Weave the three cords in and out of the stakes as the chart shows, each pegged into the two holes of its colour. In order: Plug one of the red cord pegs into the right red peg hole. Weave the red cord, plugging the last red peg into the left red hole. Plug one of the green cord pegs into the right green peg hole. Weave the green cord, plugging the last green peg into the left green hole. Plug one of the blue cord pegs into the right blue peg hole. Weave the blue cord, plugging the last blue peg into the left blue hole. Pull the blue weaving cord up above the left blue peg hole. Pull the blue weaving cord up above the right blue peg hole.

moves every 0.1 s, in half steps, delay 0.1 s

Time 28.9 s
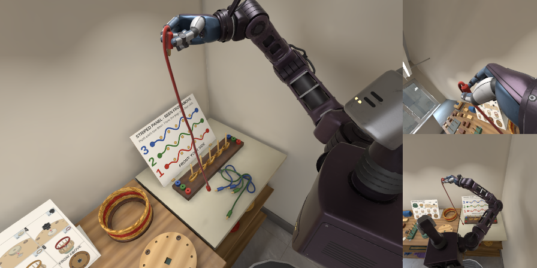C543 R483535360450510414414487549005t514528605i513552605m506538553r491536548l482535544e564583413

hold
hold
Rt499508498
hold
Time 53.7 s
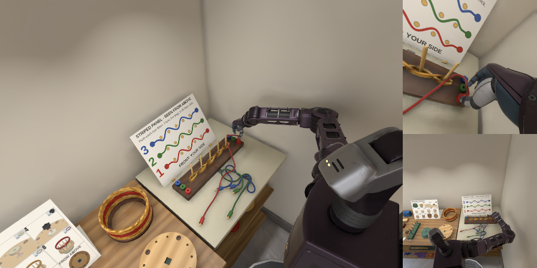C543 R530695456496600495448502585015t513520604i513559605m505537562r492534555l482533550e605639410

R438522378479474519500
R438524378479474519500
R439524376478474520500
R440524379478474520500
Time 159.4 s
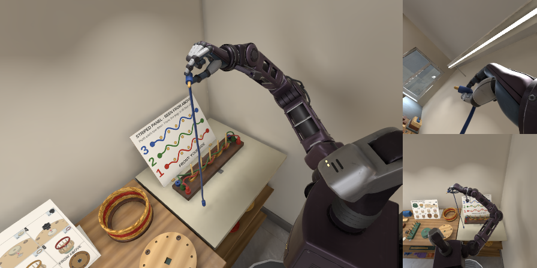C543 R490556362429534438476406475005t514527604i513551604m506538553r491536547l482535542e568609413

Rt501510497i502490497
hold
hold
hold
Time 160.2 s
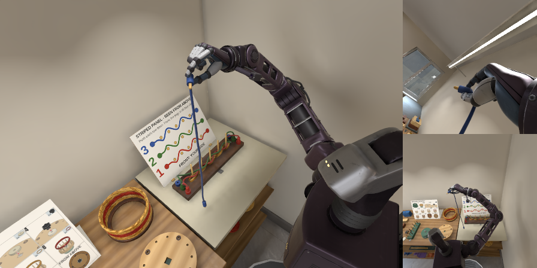C543 R490558363429534439477406474005t514528604i514551605m506538553r491536547l482535542e569611414

R528580544514510512500
R534590549518516513500t501513496i502487495
R540598555524522509500t501515495i502485494e579578499
R542602559527526502500t501517494i502483493
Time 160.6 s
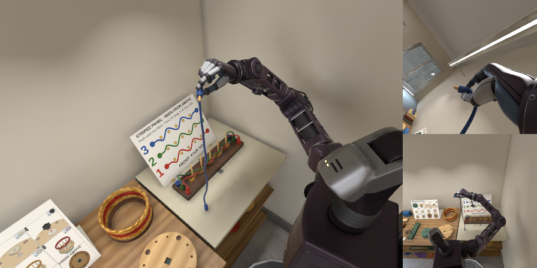C543 R495573372422533446483407467004t514528604i514551605m506538553r491536547l482535542e578625416

R542608562533530491500t502520492i503481492
R544610563537532481500t502522491i504479491
R544610563537534471500t502523490i504478490
R544610563535534461500i503477489
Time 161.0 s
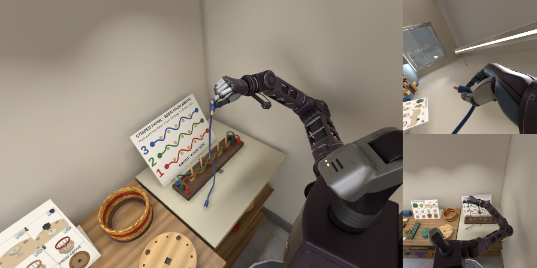C543 R504594385415544471472416452004t514528604i515551605m506538553r491536547l482535542e599632413

R543610564533532452500
R541612566532530443500e565424463
R539612569530528439500e532452477
R536614572529526438500
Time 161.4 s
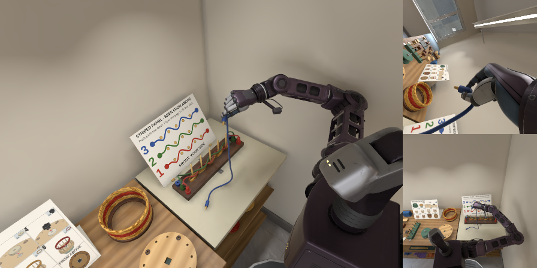C543 R513617399430571501440442445003t514529604i513551605m506538553r491536547l482535542e619618405

R535614571527522439500
R533616567525520445500
R526620556522516455500
R520626545520514467500
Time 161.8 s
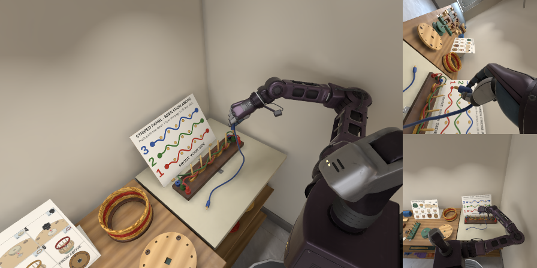C543 R521641415465590525416482450003t514529604i513551605m506538553r491536547l482535542e619616405

R516630534518514479500
R515630526519514490500
R514624524518510494500
R512616529518506491500
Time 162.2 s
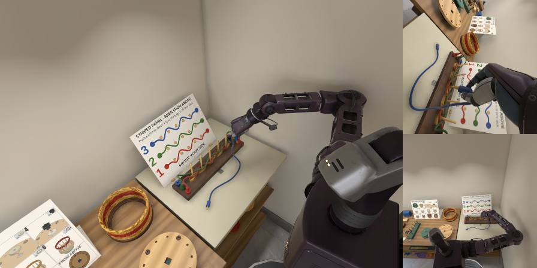C543 R526667423484591539410502457003t514529604i513551605m506538553r491536547l482535542e617618406

R514600543514504486500
R515580554515502482500
R519556568514500483500
R521536578514500486500
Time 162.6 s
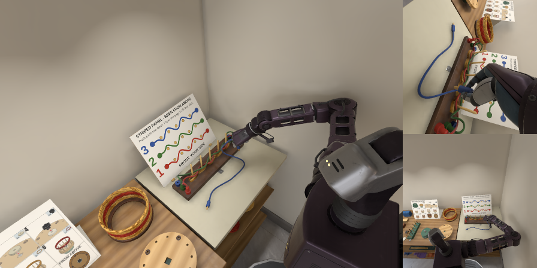C543 R529687432492587549409514461003t514529604i513551605m506538553r491536547l482535542e615628407

R520518585515498492500
R513502584515498497500
R499488580516498503500t501519492i504480491
R482476574515496507500t500512496i502487495
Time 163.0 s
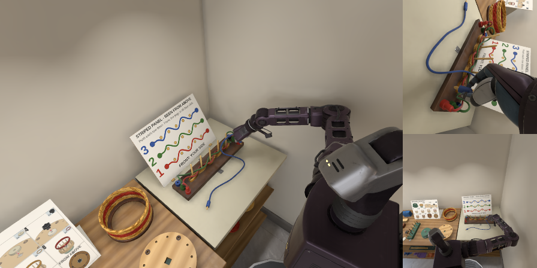C543 R533692449497582557411523462003t514529604i513551605m506538553r491536547l482535542e612635408

R472470573516496516500t500510497i502489496
R466468575516496524500
R472474581516496531500t500514495i502486495
R482486581513496534500t501517494i503484494
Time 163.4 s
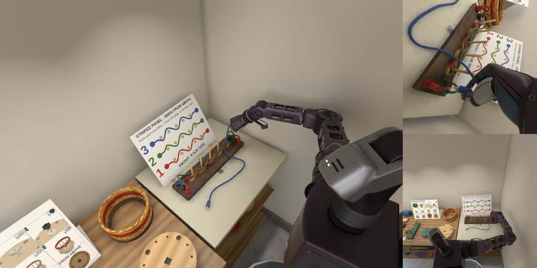C543 R528687464488575564410518461005t514528604i513551605m506538553r491536547l482535542e607642409

R495506574511498530500t501519493i503482493
R505528559508500522500t502521491i504480491
R509550536505498512500t502523490i504477489
R506564515502494504500
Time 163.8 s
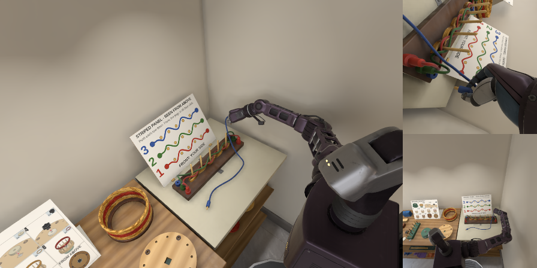C543 R526687479472567569408502461004t514528604i513551605m506538553r491536547l482535542e599651408

R498564496501484498500t502519492i504480491
R490552484501476498500t501512496i501487495
R482534477501472498500t501509497i501490496
R481520476501472498500
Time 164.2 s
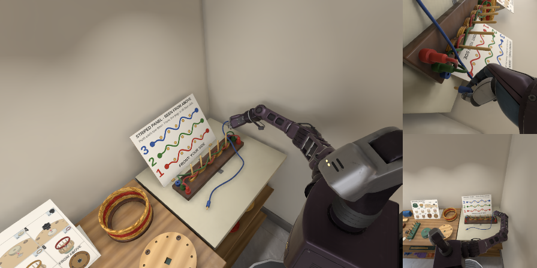C543 R525699480464566566412501452004t514528604i513551605m506538553r491536547l482535542e591658407

R485506480500478500500
R490502487500486500500
R496498492
hold
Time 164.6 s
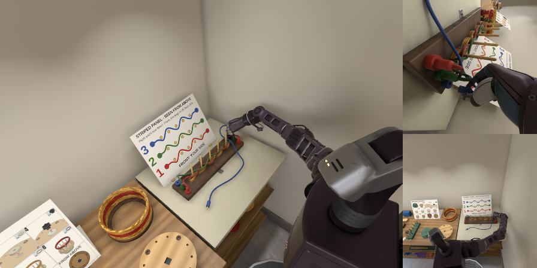C543 R522702477455566560421501439004t514528604i514551605m506538553r491536547l482535542e586659407

hold
R500498497
hold
R498500496t500509497i501491497
R501506493t500508498i501492498
R502510491
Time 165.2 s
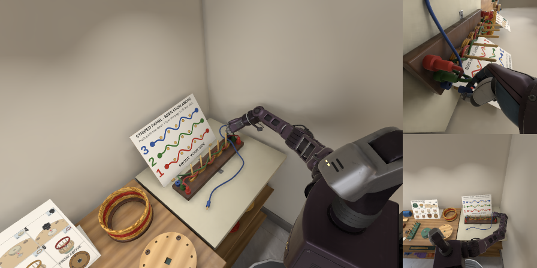C543 R522702476455566560421501439004t514528604i514551605m506538553r491536547l482535542e586659407

R502512491t500507498
R499512494i501492498
R501512496
R501510498
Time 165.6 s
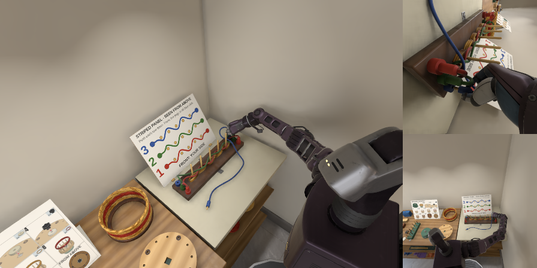C543 R522705475455566560421501439005t513528604i514552605m506538553r491536547l482535542e586661406

R503508497
R501506498l500500501
Rt501508498i501491497
Rt501510497i501489496
